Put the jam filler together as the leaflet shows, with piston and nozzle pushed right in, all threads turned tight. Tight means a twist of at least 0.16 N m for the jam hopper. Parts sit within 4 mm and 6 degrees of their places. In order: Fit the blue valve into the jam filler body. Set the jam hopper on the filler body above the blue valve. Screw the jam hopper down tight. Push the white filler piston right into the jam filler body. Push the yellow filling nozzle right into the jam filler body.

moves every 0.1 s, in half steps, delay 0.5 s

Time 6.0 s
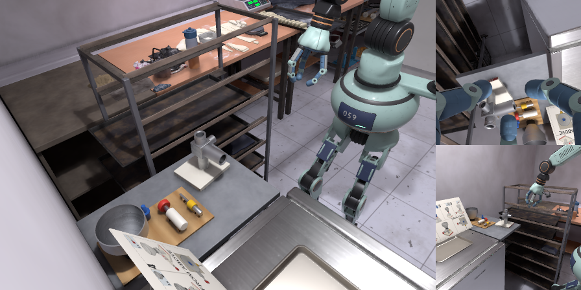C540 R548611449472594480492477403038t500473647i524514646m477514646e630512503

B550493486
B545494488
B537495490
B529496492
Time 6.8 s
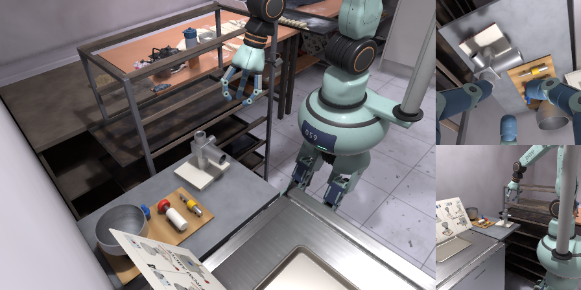C540 R504611430470594483483477404038t500473647i524514646m477514646e593512477

hold
hold
hold
R481512486500498500500
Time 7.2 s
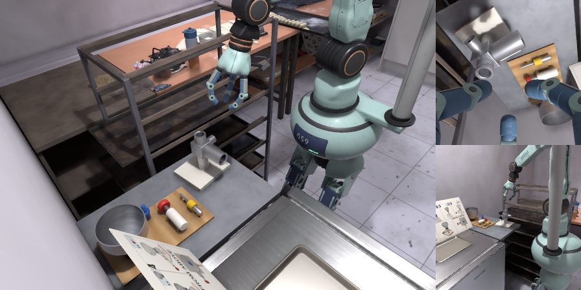C540 R496611428470594484482477404038t500473647i524514646m477514646e584512472

R461524471
R443534455502496501500
R429542445502494501500
R424546441500494500500
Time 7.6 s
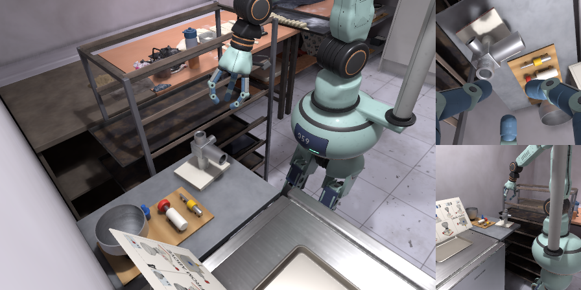C540 R497611428470594483482477404038t500473647i524514646m477514646e585512472

R423546440500494500500
R424544441500494503500
R424544441500494503500
R423546440
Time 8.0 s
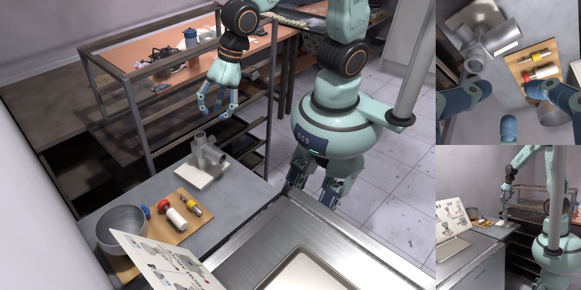C540 R488616421470594484484478404038t500473647i524514646m477514646e575514467

R423546440500494503500
R423544443500494503500
R421546442499494502500
R426548442499494502500
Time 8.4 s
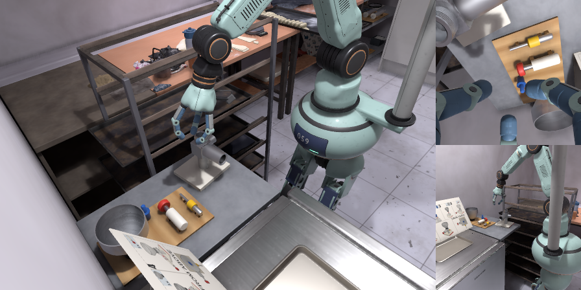C540 R468628406471594483489479403038t500473647i524514646m477514646e551524453

R434550448500496503500
R453548465
R473542480499498502500
R489522492
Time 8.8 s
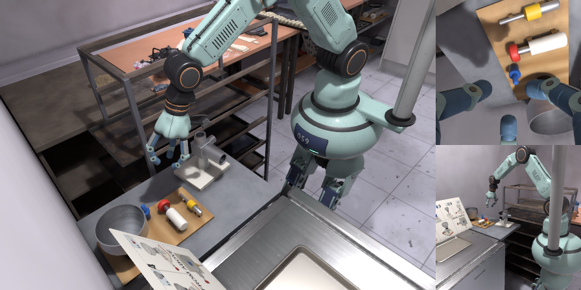C540 R451638392472594483493480402038t500473647i524514646m477514646e534539443

R496508499
hold
hold
R494520495
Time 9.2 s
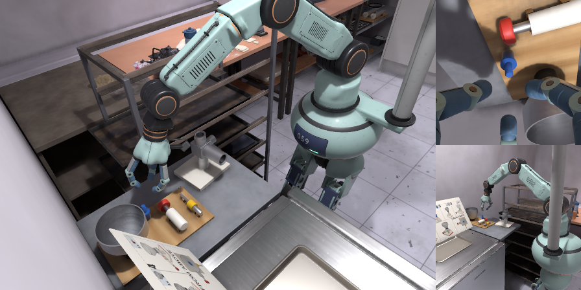C540 R441647384472594483495481402038t500473647i524514646m477514646e526551437

R489544492
R484562488502500501500
R482564487
R484554488
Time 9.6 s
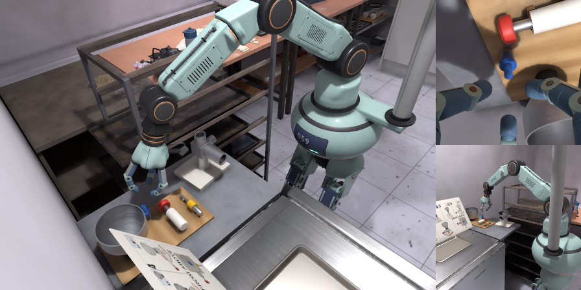C540 R440649384471594482496480402038t500473647i524514646m477514646e524554436

R488538493
R494520498
hold
hold
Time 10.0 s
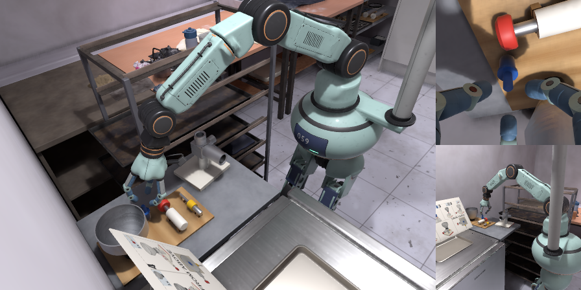C540 R437659382471594483496481402038t500473647i524514646m477514646e521560434

R500500500
hold
Rt500505500i496498500m504498500
hold
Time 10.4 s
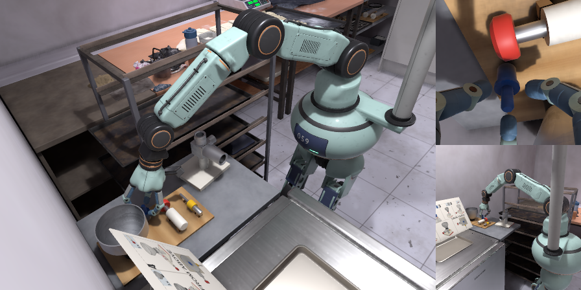C540 R435666380471594483496481402038t500473647i524514646m477514646e518567432

Rt500505500i496498500m504498500
Rt500505500i496498500m504497500
Rt500505500i496498500m504497500
Rt500505500i496498500m504497500
Rt500505500i496497500m504498500
Rt500505500i496497500m504498500
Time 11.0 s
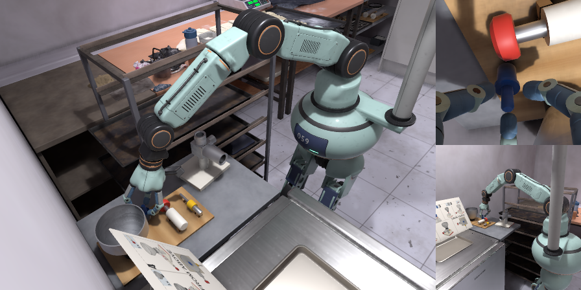C540 R435666380471594483496481402030t500478647i520512646m480512646e518567432

Rt500505500i496497500m504498500
Rt500505500i496498500m504498500
Rt500501500i496498500m504497500
Ri496498500m499500500
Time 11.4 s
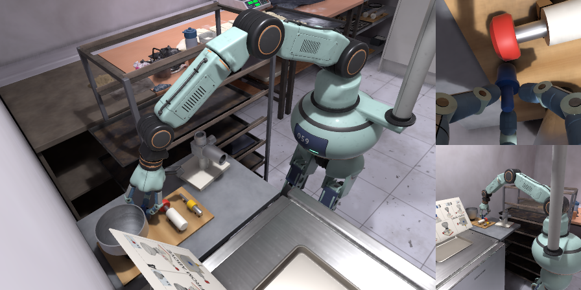C540 R435666380471594483496481402021t500483647i517510646m484509646e518567432

Rt500507496i492495495m509495495
Rt500520488i478488484m523487483
Rt500528481i469482473m533481472
Rt500522486i474485480m527485480
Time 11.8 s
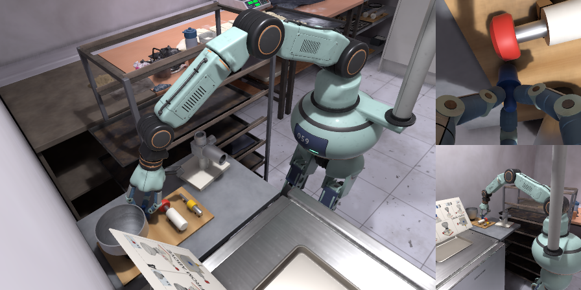C540 R435666380471594483496481402011t500488647i513507647m488508647e518567432

R503486502
R508462506500498500500t500521488m526485481
R520442523503488500500
R537432545507476498500
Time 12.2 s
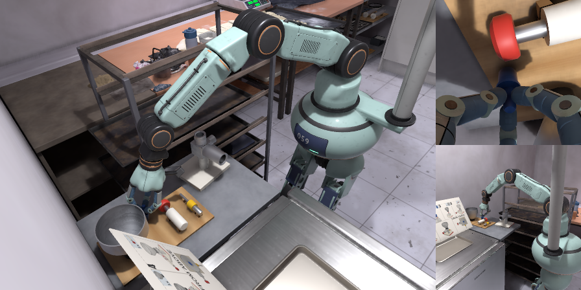C540 R435666380471594483496481402007t500490646i510506646m489506646e518567432

R547432560509466494500t500522486i473484478m527484479
R555436571509460494500t500524484i471483476m529483476
R555442573509458494500t500526482i469482472m532482473
R557442575509456494500t500529479i466480468m534480469
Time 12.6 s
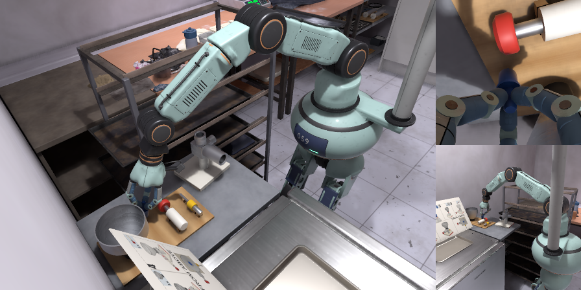C540 R437659383471594482500481402006t500491646i510506646m489506645e521560434

R558442576508456493500
R558442576508456493500
R557442575508456493500
R557442575505454494500
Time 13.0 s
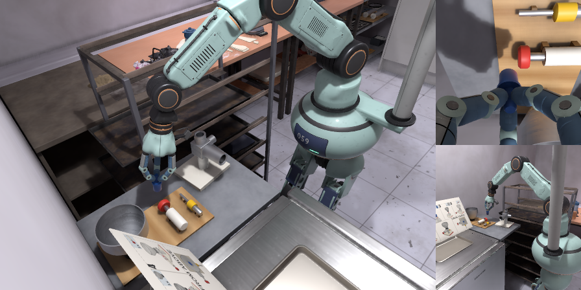C540 R447647395478596481523487404006t500491646i510506646m490506645e527547442

R555444573505456494500
R557444575504456495500
R547466560502464494500
R530502540501476496500
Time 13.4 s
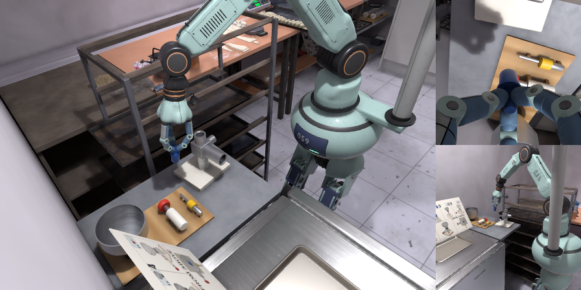C540 R462633414489598481557491418006t500491645i510506645m490506645e539531454

R511520518502488497500
R502514507
R500504500
hold
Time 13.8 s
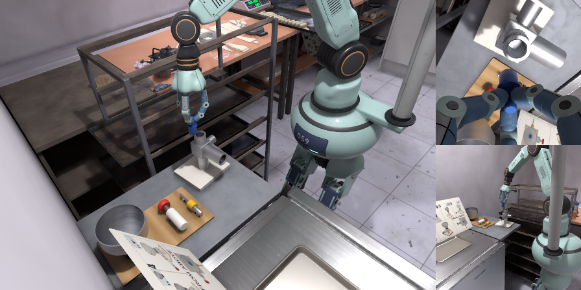C540 R474622429498598481579490439006t500491645i510506645m490506645e550523463

hold
R497512500502500497500
R494526501506500495500
R496540499
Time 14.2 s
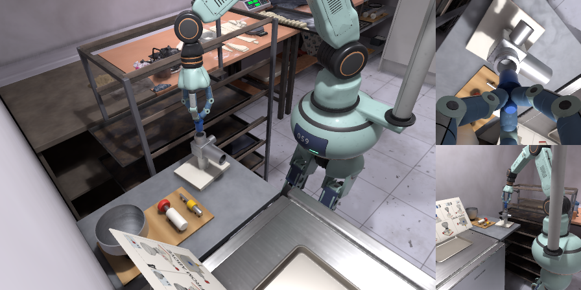C540 R475625432500598481582489443006t500491645i510506645m490506645e549523463

R500546500
R502540501
R500530500
R500514500
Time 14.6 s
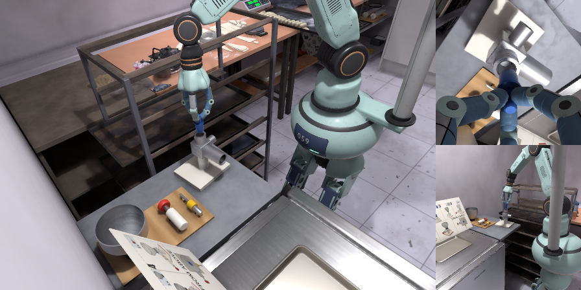C540 R475628432502599484582489443006t500491645i510506645m490506645e546524462

hold
hold
hold
Rt500515491i480488486m520489487
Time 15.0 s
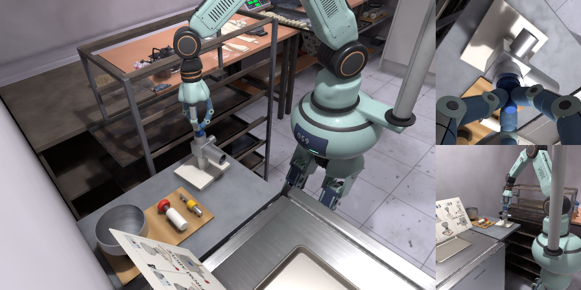C540 R475636432502599484582489443006t500491645i510506645m490506645e543526461

R500500500t500499500i499500500m501500500
R500498500t500498500i502501500m498501500
R500494500t500496500i503502500m497502500
R498476496500506500500t500489500i509505500m491505500
R494458488501516498500t500474500i521512500m478512500
R484468471500546497500t500467500i528516500m471516500
R474486451496576495500t500463500i533519500m467519500
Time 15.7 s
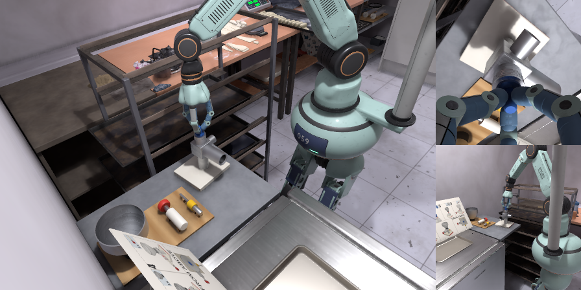C540 R475636432502599484581489443007t500490646i511506646m489507646e543527461

R469502442495588494500t500463500i534520500m466519500
R469506442495590494500t500465501i532519500m468519500
R469508442493592492500t500478500i522513499
R469508442492592491500
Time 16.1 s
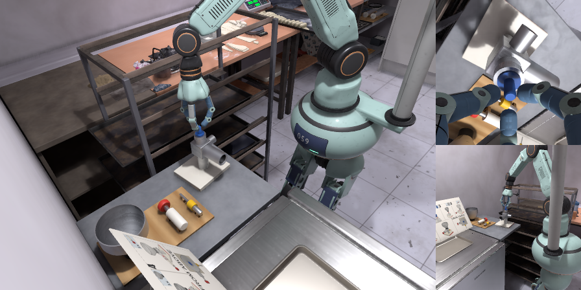C540 R474630430501599484575489435040t500472646i524514646m476514646e545526460

R469510442489592492500t500494499
R467510441488592493500
R469508442486592492500t500498500
R469508442484592491500
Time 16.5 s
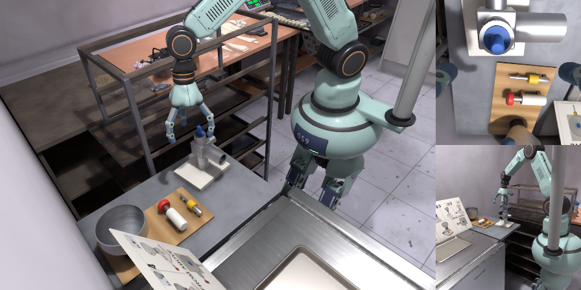C540 R467630417495598482518483403133t500426648i564537648m435537647e541529455

R469508442483590490500t500501500
R469508442483590490500
R469508442480590490500
R469508442477590490500
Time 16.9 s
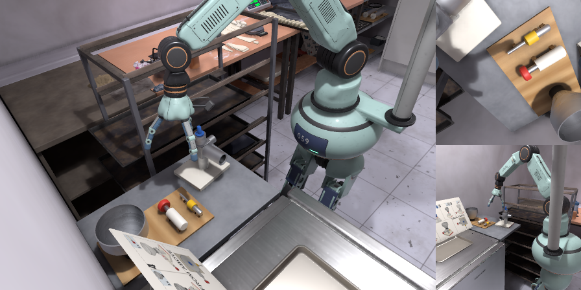C540 R460633404489597480450477416142t500417647i571541646m429541647e536534449

R470508443477588490500
R469508442477590488500
R468510439472590487500
R469510442471588489500
